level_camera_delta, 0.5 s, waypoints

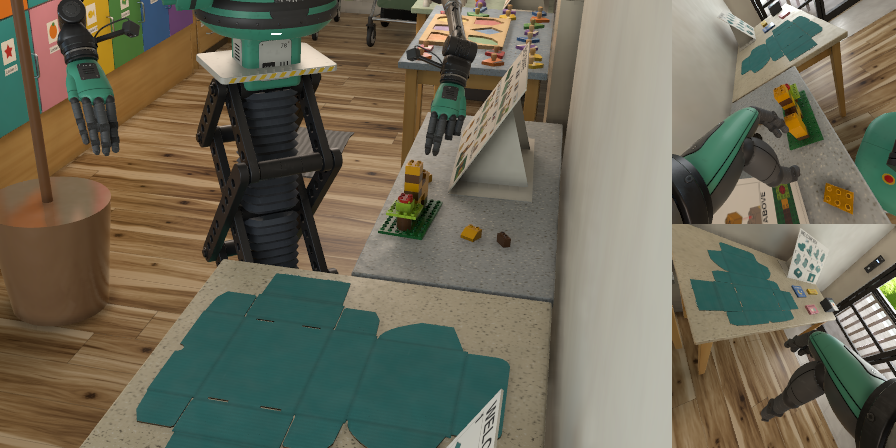R -412 577 1536, 0 100 0, 44 0 -90, 96, tips 15 -12 123, 21 106 124, 4 106 125, -13 107 122, -28 104 102. L 230 717 1893, -14 99 1, 16 1 99, 55, tips 15 -12 124, 23 -82 126, 6 -82 125, -10 -40 66, -21 -39 60. Base. Camera 843, 1 44 90, 100 -2 0

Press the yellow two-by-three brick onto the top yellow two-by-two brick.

R500500500 L494560572493572488501t500500500r500500500l500500500 B500500500
